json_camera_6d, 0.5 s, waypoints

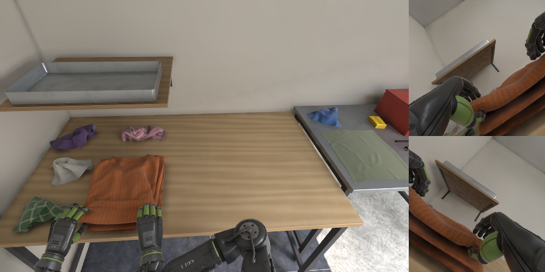R -205 276 759, -22 -15 96, -10 -98 -17, 29, tips 15 25 125, 21 69 126, 4 69 125, -13 70 122, -28 72 109. L -407 278 749, 8 -16 98, -7 98 17, 30, tips 15 -24 125, 21 -69 125, 4 -69 125, -13 -70 121, -28 -72 109. Base. Camera 777, 1 -76 -65
{"right": {"position": [-0.205, 0.276, 0.759], "rotation": [-0.971, 0.137, -0.198, -0.103, -0.979, -0.174], "gripper": 0.029, "thumb": [0.015, 0.025, 0.125], "index": [0.021, 0.069, 0.126], "middle": [0.004, 0.069, 0.125], "ring": [-0.013, 0.070, 0.122], "little": [-0.028, 0.072, 0.109]}, "left": {"position": [-0.407, 0.278, 0.749], "rotation": [0.994, 0.085, -0.071, -0.073, 0.984, 0.166], "gripper": 0.030, "thumb": [0.015, -0.024, 0.125], "index": [0.021, -0.069, 0.125], "middle": [0.004, -0.069, 0.125], "ring": [-0.013, -0.070, 0.121], "little": [-0.028, -0.072, 0.109]}, "base": [0.000, 0.000, 0.000]}

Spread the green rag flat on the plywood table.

{"right": {"position": [-0.200, 0.292, 0.731], "rotation": [-0.970, 0.137, -0.200, -0.110, -0.984, -0.140], "gripper": 0.045, "thumb": [0.015, 0.017, 0.125], "index": [0.021, 0.077, 0.126], "middle": [0.004, 0.077, 0.125], "ring": [-0.013, 0.077, 0.122], "little": [-0.028, 0.079, 0.109]}, "left": {"position": [-0.406, 0.296, 0.722], "rotation": [0.994, 0.085, -0.072, -0.072, 0.984, 0.165], "gripper": 0.044, "thumb": [0.015, -0.017, 0.125], "index": [0.021, -0.076, 0.125], "middle": [0.004, -0.077, 0.125], "ring": [-0.013, -0.077, 0.121], "little": [-0.028, -0.079, 0.109]}, "base": [0.000, 0.000, 0.000]}
